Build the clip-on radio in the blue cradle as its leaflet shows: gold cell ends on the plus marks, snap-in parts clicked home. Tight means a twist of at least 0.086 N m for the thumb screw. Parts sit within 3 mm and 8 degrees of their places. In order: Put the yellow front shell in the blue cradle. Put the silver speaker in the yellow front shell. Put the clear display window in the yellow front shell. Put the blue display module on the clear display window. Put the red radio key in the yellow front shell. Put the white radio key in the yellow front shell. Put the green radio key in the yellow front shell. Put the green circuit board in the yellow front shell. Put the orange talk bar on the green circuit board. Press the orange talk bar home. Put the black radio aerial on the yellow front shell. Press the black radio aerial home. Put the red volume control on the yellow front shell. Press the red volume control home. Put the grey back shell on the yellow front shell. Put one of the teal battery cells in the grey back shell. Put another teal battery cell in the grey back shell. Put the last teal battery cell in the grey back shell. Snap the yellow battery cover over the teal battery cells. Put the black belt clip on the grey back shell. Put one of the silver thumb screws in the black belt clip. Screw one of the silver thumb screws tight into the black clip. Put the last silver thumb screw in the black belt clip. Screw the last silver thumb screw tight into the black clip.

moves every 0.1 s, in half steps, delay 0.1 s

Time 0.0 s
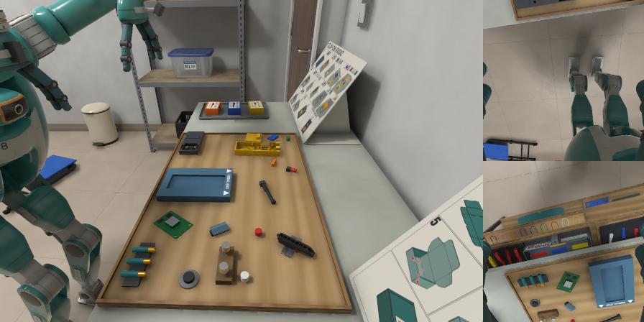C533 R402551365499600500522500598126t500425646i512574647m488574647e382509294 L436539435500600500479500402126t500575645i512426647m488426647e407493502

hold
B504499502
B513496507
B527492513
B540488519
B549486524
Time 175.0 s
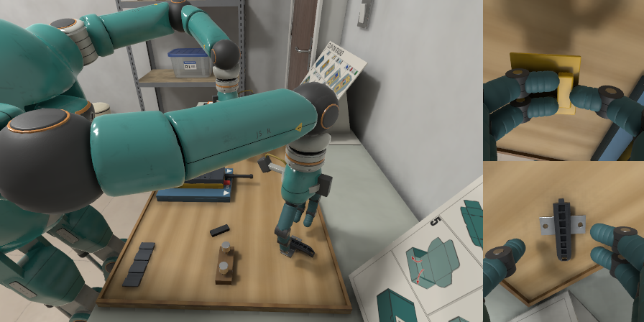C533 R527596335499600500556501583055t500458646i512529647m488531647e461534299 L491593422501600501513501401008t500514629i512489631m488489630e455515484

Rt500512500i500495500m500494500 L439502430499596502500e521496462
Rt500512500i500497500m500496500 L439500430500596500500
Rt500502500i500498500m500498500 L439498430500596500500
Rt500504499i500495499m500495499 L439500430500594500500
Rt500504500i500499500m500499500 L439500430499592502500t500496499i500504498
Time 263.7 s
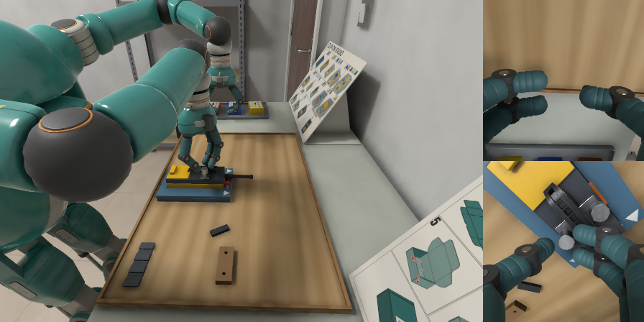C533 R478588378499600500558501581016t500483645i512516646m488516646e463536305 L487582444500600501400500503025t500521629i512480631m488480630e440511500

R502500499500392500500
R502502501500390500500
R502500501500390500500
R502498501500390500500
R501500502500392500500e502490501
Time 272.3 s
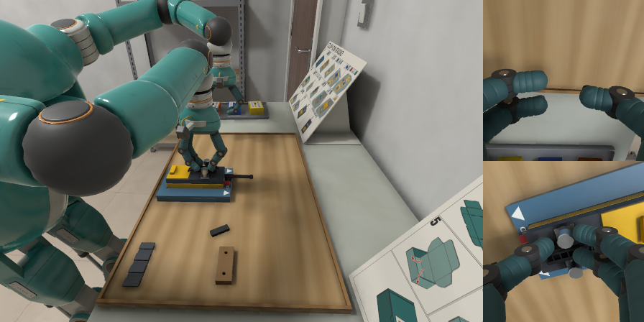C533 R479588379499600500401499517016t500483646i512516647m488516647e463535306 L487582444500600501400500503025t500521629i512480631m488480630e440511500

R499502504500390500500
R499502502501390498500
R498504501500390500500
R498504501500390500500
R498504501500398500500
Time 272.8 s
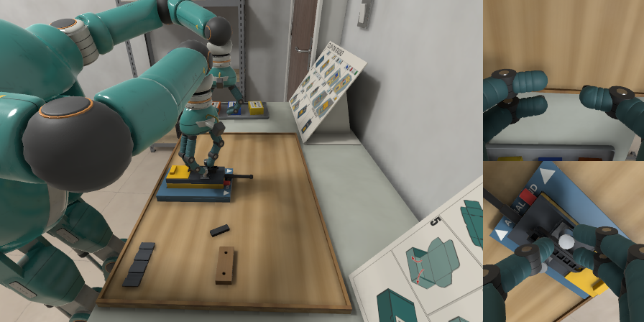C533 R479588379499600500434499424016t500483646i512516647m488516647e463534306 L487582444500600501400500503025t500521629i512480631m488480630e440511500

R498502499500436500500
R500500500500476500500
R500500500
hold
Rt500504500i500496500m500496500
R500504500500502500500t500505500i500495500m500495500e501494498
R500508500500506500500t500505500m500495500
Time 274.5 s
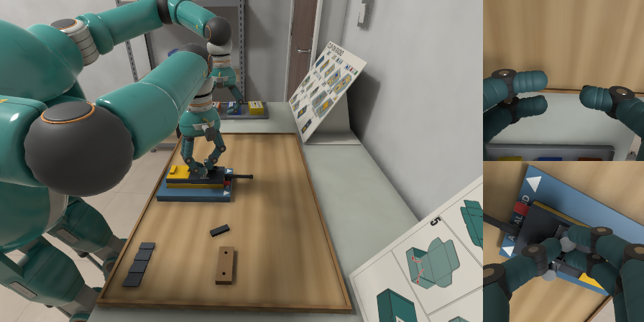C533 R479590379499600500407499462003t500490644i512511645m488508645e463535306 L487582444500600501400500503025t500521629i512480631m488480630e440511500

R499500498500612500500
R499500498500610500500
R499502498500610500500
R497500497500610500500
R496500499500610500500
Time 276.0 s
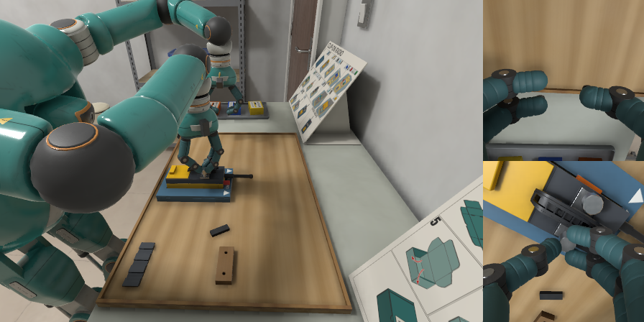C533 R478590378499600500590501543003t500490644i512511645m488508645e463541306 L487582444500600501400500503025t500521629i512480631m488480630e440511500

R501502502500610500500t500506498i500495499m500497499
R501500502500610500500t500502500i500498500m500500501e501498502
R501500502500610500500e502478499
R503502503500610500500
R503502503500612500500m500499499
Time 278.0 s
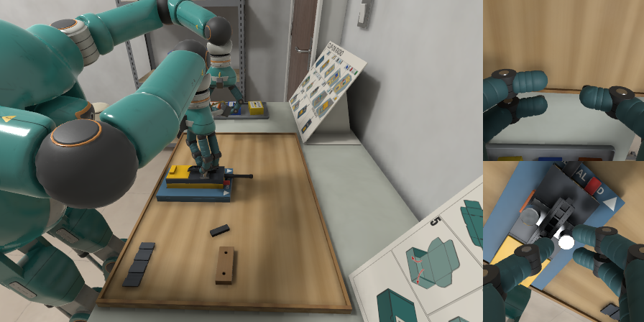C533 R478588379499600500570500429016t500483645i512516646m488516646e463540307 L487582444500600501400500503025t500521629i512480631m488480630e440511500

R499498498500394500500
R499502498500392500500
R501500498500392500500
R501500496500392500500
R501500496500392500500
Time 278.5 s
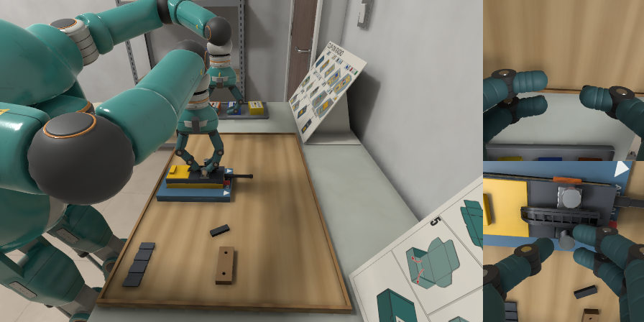C533 R478588379499600500598501521016t500483645i512516646m488516646e463538306 L487582444500600501400500503025t500521629i512480631m488480630e440511500

R502500499500392500500e501488496
R502500501500392500500
R502500499500392500500
R502500499500392500500
R502500499500392500500
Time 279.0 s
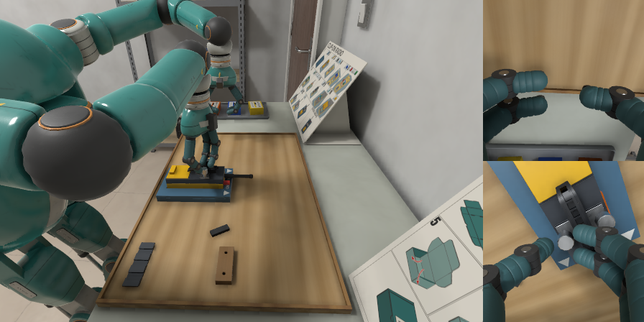C533 R478588378499600500535500594016t500483645i512516646m488516646e463536305 L487582444500600501400500503025t500521629i512480631m488480630e440511500

R502500501500392500500
R502500501500392500500e500490500
R501500502500392500500
R503500503501392498500
R501502502500392500500
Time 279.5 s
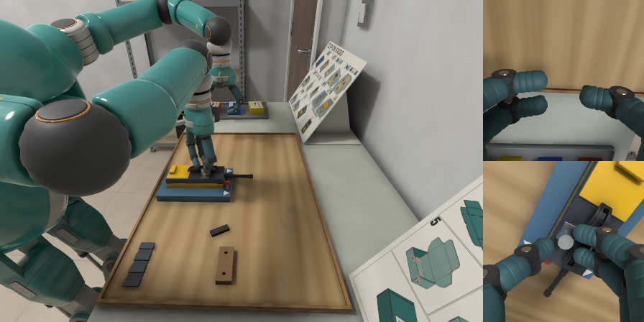C533 R479588378499600500441499580016t500483645i512516646m488516646e463534305 L487582444500600501400500503025t500521629i512480631m488480630e440510500

R502502501500392500500
R501504502500392500500
R499504502500392500500e502494501
R499504502500400500500
R499502502501436498500
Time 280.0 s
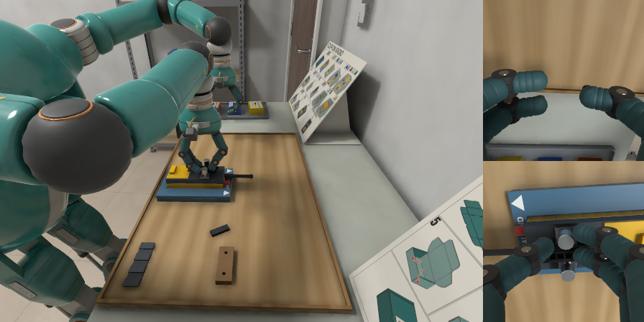C533 R479589379499600500400499493016t500483645i512516646m488516646e463534306 L487582444500600501400500503025t500521629i512480631m488480630e440511500

R499500502501476498500
hold
hold
Rt500504500i500495500m500495500
hold
Rt500504500
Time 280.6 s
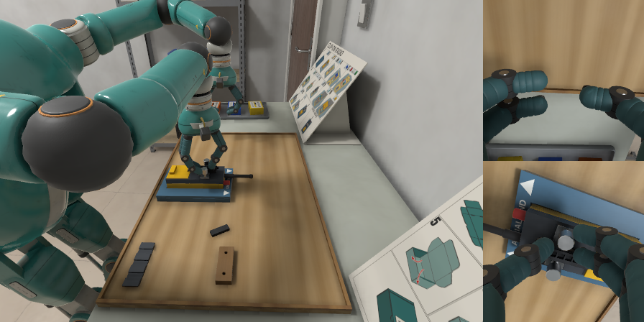C533 R479589379499600500406499465015t500483645i512516646m488516647e463534306 L487582444500600501400500503025t500521629i512480631m488480630e440511500

Rt500501500i500499500m500499500
Rt500506498i500495498m500495498
Rt500512495i500491496m500491496
R502502501500502500500t500510496m500492497
R502504499500504500500t500506498i500495499m500497500
R501508498500530500500t500500501i500497499m500502501
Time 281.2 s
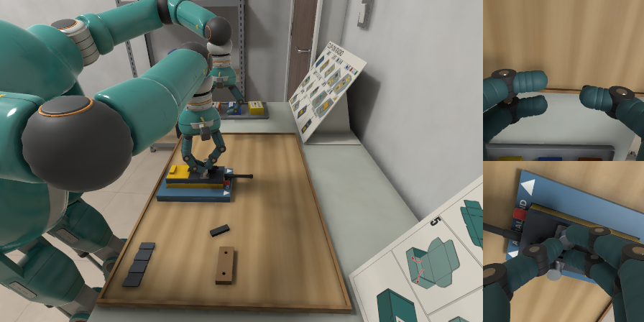C533 R479589379499600500406499466001t500491644i512510645m488507644e463534306 L487582444500600501400500503025t500521629i512480631m488480630e440511500

R501508496500572500500
R501508496499600502500m500502501
R499508496499610502500
R499508496500612500500e499504498
R497508495500614500500e499502498
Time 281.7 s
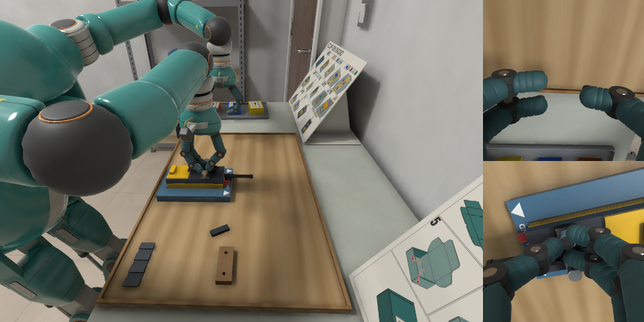C533 R480589379499600500404499529000t500491644i512510646m488507645e463535305 L487582444500600501400500503025t500521629i512480631m488480630e440511500

R497508497499614502500e499506498
R497508497499614502500t500500499
R496508499499612502500
R496508499500612500500
R496508499500612500500t500501500
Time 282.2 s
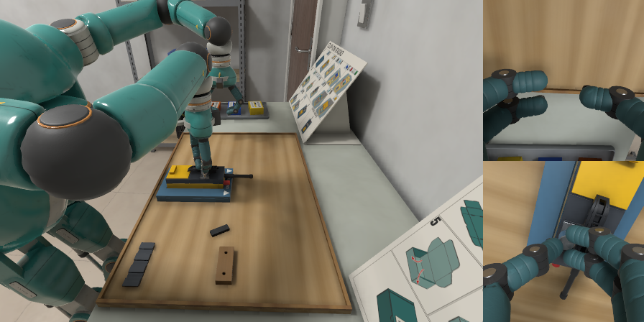C533 R479589378500600500477500597000t500491644i512510645m488507645e463536305 L487582444500600501400500503025t500521629i512480631m488480630e440511500

R496506499500612500500
R496506501499612502500e500506500
R498508501499614502500
R498508501500612500500
R498506501500612500500
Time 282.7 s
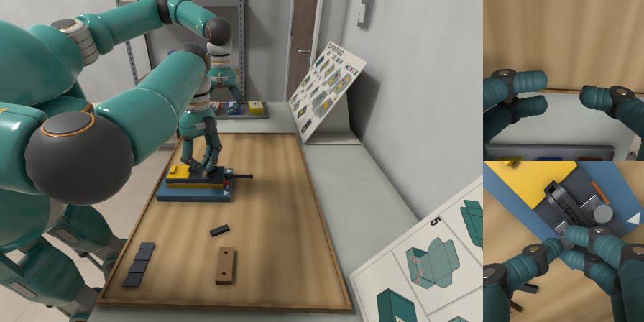C533 R478589378500600500572501570000t500491644i512510645m488506644e463538305 L487582444500600501400500503025t500521629i512480631m488480630e440511500

R499506504502612501500
R499508504502612501500
R501508502500612500500e499508504
R501506502499612502500e499506504
R501506502500614500500
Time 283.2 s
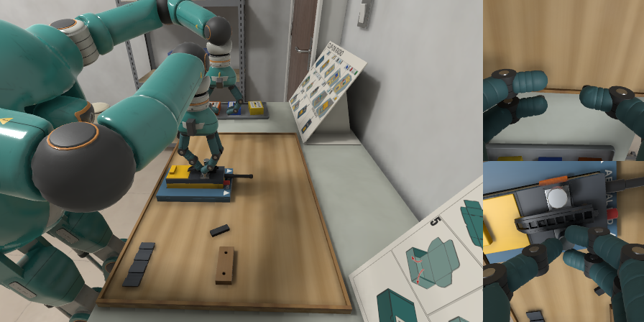C533 R478589379500600500597500474000t500490644i512509645m488507645e463540306 L487582444500600501400500503025t500521629i512480631m488480630e440511500

R503508503500612500500
R503508503500612500500
R504506501500614500500
R504508501500590500500
R502508501500546500500i500499500m500499500
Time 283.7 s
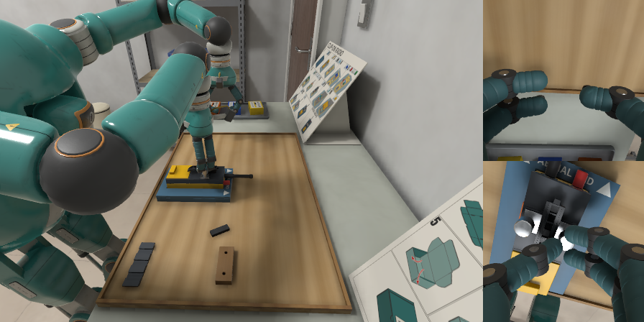C533 R478589379500600500538500407001t500490644i512509645m488507645e462543307 L487582444500600501400500503025t500521629i512480631m488480630e440511500

hold
hold
R500502500500498500500
R500498500500492500500t500501500m500499500
R500498500500478500500t500499500i500501500m500501500e501490498
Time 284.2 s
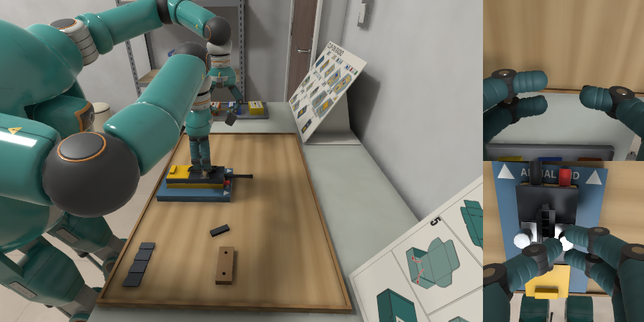C533 R478589380500600500509500400001t500490644i512509645m488507645e462544308 L487582444500600501400500503025t500521629i512480631m488480630e440511500

R500498500500462500500t500498500i500502500m500503500
R500500500500438500500t500496500i500504500m500504500
R498502499500416500500i500503500
R499502498500404500500t500497500m500504500
R499502498500408500500t500497501i500502501m500504501
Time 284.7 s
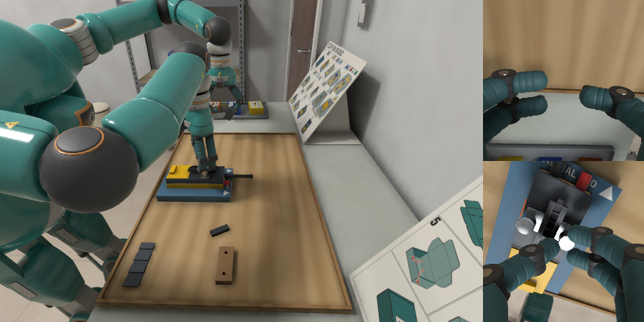C533 R478589380500600500552500415007t500487644i512512645m488511645e463542307 L487582444500600501400500503025t500521629i512480631m488480630e440511500

R498502499500442500500t500497501i500503501m500504501
Rm500503501
Rt500498501m500502501
R500500500
Rt500503500i500496500m500497500
R500504500t500505500m500496500
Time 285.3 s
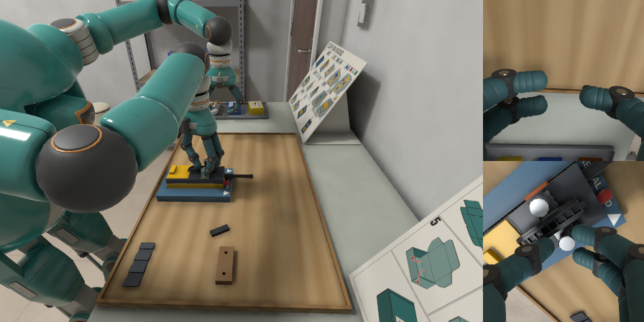C533 R478589379500600500583500445015t500483645i512515646m488515646e463541307 L487582444500600501400500503025t500521629i512480631m488480630e440511500

R500506500t500505500i500495500m500495500
R500506500500502500500t500501500i500499500m500499500
R500504500500506500500t500504498i500496499m500497499
R500504500500516500500t500510495i500492496m500492496
R500504500500530500500t500515493i500488495m500488495
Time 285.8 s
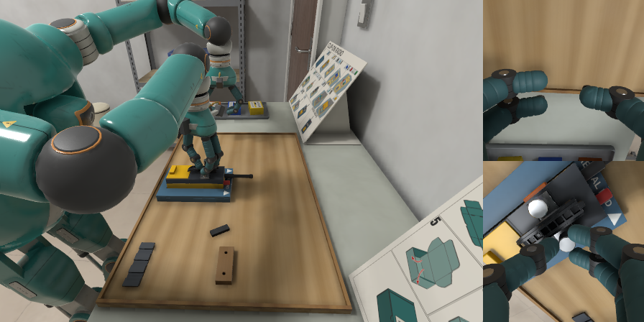C533 R478589379500600500582500442006t500488645i512512646m488512646e462542307 L487582444500600501400500503025t500521629i512480631m488480630e440510500

R502502501500558500500i500489495e502500501
R502502501500584500500t500510496i500491497m500492497
R502502501500598500500t500505498i500496499m500496499
R502502501499592502500t500501500i500500501m500499500
R502502501499560502500
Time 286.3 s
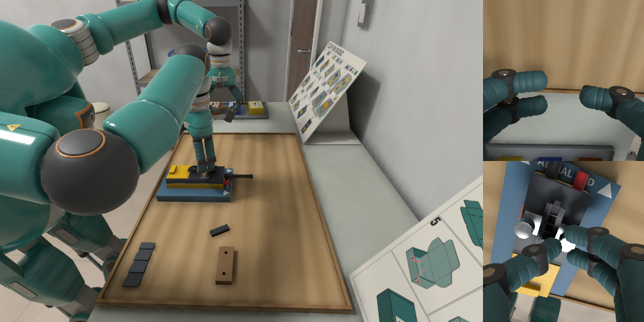C533 R478589380500600500529500404003t500490644i512509645m488510646e463543307 L487582444500600501400500503025t500521629i512480631m488480630e440511500

hold
R498504499500504500500t500504499i500499500m500496499
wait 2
R498502499t500503499m500497499
R498500499t500501500m500499500
R498498499t500499500i500501500m500501500
R498494499500496500500t500498500i500502500m500502500
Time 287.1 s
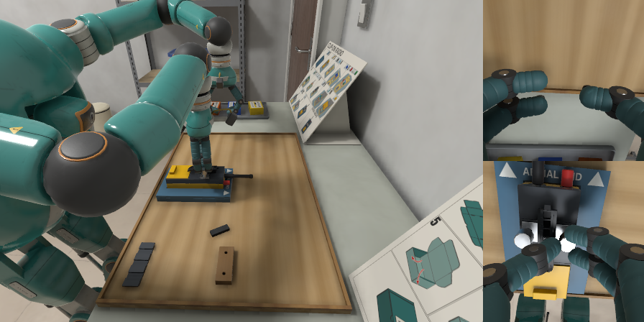C533 R479589380500600500512500401004t500489645i512509646m488511646e463544308 L487582444500600501400500503025t500521629i512480631m488480630e440511500

R500492500500480500500t500496500i500504500m500504500
R500488500500460500500t500495500i500505500m500505500
R500482500500436500500t500493500i500508500m500506500e504460493
R500478500500418500500t500494500m500505500e504450493
R501478498500418500500i500505500e501466496
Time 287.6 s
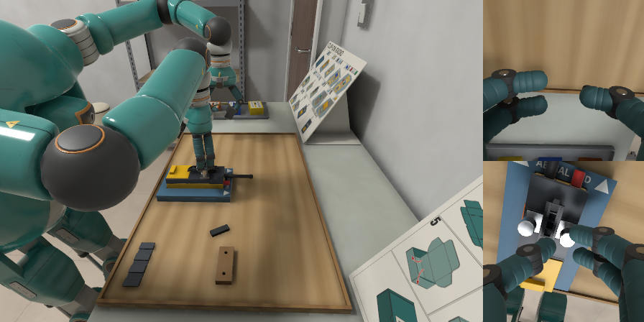C533 R478587380499600500539500408015t500484645i512514646m488516646e463540307 L487582444500600501400500503025t500521629i512480631m488480630e440511500

R500484500500428500500e501484498
R500488500500448500500t500499500
R500492500500468500500i500501501
R500496500500486500500
hold
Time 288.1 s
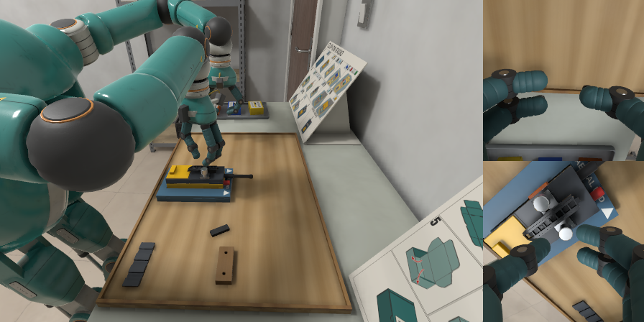C533 R479583380500600500581500442023t500480645i512519646m488520647e463534307 L487582444500600501400500503025t500521629i512480631m488480630e440511500

hold
hold
R500502508t500503500i500496500m500497500
R499504516t500503499i500496499m500497499
R501512534t500502500i500497500m500497500
R499520546t500504499i500496499m500497499
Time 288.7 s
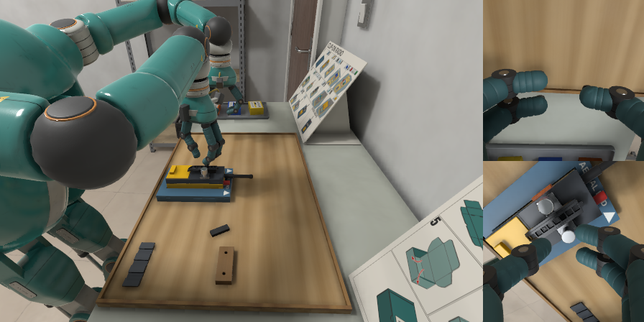C533 R478583381500600500583500445019t500481645i512518647m488518646e464535308 L487582444500600501400500503025t500521629i512480631m488480630e440511500

R499518539t500510497i500492497m500493498
R500514523t500501500i500498500m500499500
R499512510t500505499i500496499m500495499
R499514502t500495503i500504502m500503502
R500512500t500496502i500504501
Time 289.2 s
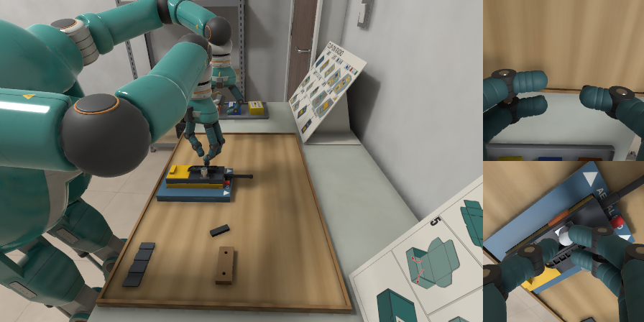C533 R478587389500600499583500445009t500487644i512512646m488514645e465537316 L487582444500600501400500503025t500521629i512480631m488480630e440511500

R500508500
R500504500
Rm500501500
hold
hold
R500504500t500505500i500495500m500494500
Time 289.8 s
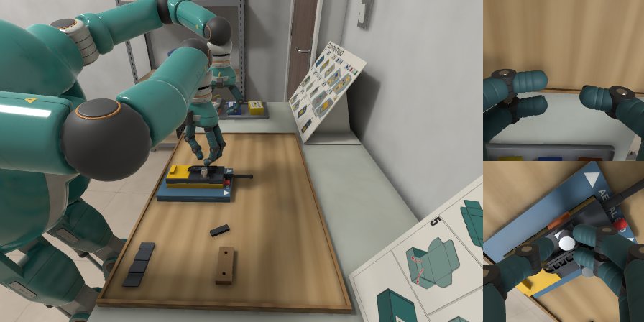C533 R478589389500600500583500445016t500483646i512516647m488516647e464538316 L487582444500600501400500503025t500521629i512480631m488480630e440511500

R500506500
R500506500502502501500t500506500i500495500
R500504500502506501500t500502499i500499499m500498499
R499504502499516502500t500505498i500497499m500496499
R499504502499526502500t500508496i500494498m500494498
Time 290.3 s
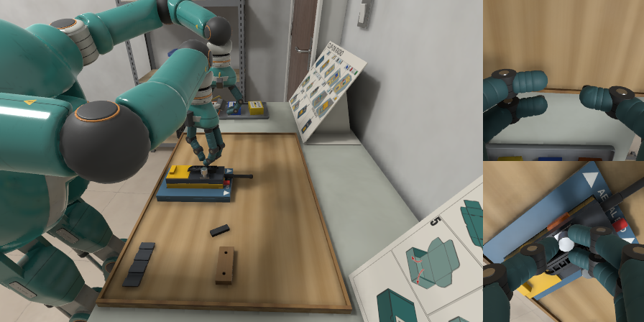C533 R478589389500600500582500442007t500487646i512512646m488511646e464538315 L487582444500600501400500503025t500521629i512480631m488480630e440511500

R499502502500534500500t500509496i500493498m500493498
R500502500500538500500t500509496
R502502501500538500500t500506498i500496499m500495499
R502502501500536500500t500503499i500498499m500497499
R502504501500522500500
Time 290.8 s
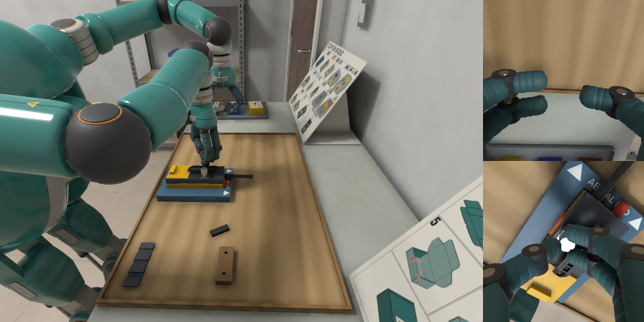C533 R478589389500600500560500420003t500490644i512510646m488510646e464539316 L487582444500600501400500503025t500521629i512480631m488480630e440511500

R500504500
R500504500500502500500
hold
Rt500503499m500497499
R501502498t500500499i500501500m500500499
R501500498t500494501i500506501m500505500
R500498500t500490501i500509501m500509500
R500494500500498500500t500490501i500510501m500509501
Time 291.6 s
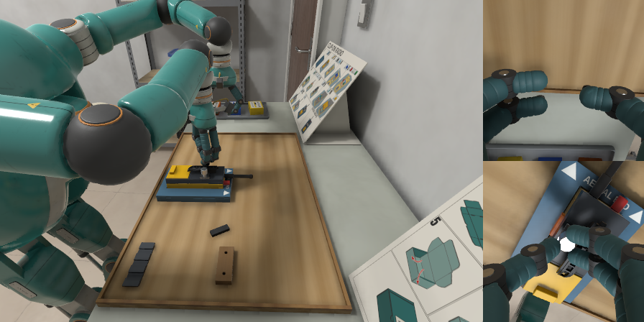C533 R478589389500600500554500416006t500488644i512511646m488512646e464540316 L487582444500600501400500503025t500521629i512480631m488480630e440511500

R500490500500484500500
R501488498500466500500i500503500e502484499
R500482500500444500500m500501500e502478499
R500478500500428500500
R500480500500436500500
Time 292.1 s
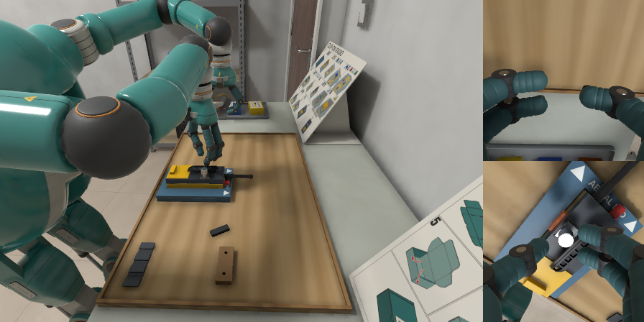C533 R479587389500600500573500431025t500478645i512520647m488520647e465537316 L487582444500600501400500503025t500521629i512480631m488480630e440511500

R500486500500454500500t500501500
R500492500500474500500
hold
hold
R502498494
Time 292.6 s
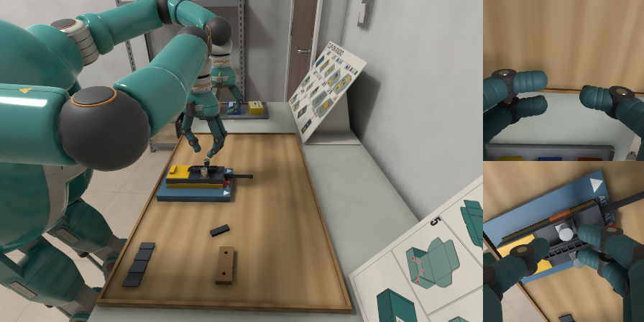C533 R478583389500600500593500462024t500479645i512520647m488520647e465535316 L487582444500600501400500503025t500521629i512480631m488480630e440511500

R501494482
R503486453
R505480426
R507474402
R508472386
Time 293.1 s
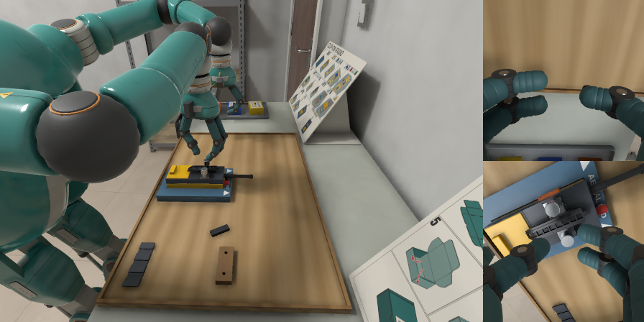C533 R479580380500600500593500462024t500479645i512520647m488520647e464534307 L487582444500600501400500503025t500521629i512480631m488480630e440511500

R507482381e464486396
R507494381e454488399
R507508381
R509518382
R508528394
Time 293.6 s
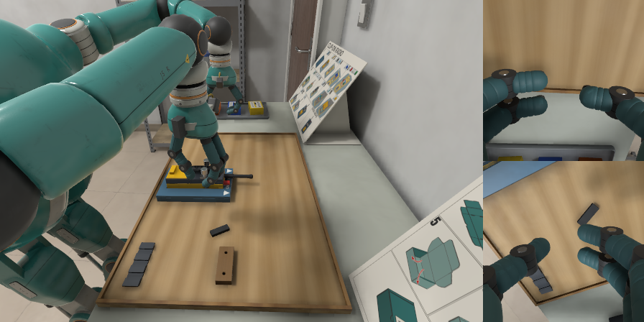C533 R482577349500600501592500462024t500479645i512520647m488520647e453531280 L487582444500600501400500503025t500521629i512480631m488480630e440510500

R507526412
R503518445
R502510471
R501504490
hold
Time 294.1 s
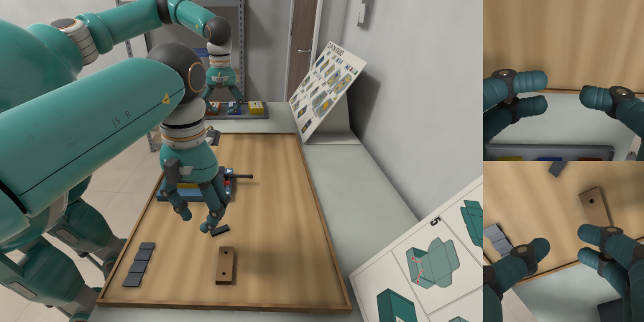C533 R483582329499600501592501462024t500479645i512520647m488520647e442532266 L487582444500600501400500503025t500521629i512480631m488480630e440511500

hold
hold
hold
hold
hold
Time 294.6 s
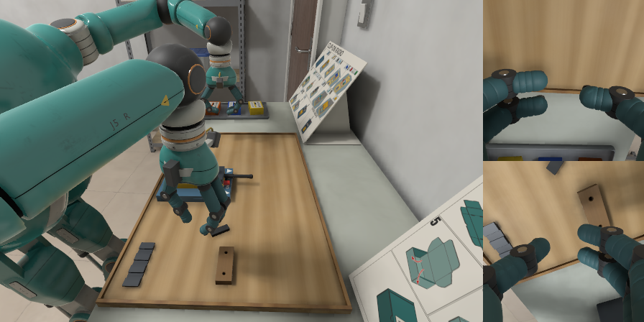C533 R483583328499600500592501462024t500479645i512520647m488520647e442532266 L487582444500600501400500503025t500521629i512480631m488480630e440511500

hold
hold
hold
hold
hold
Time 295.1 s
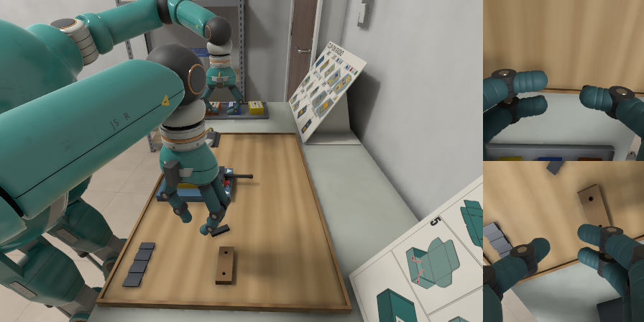C533 R483583328499600500592501462024t500479645i512520647m488520647e442532266 L487582444500600501400500503025t500521629i512480631m488480630e440511500

done
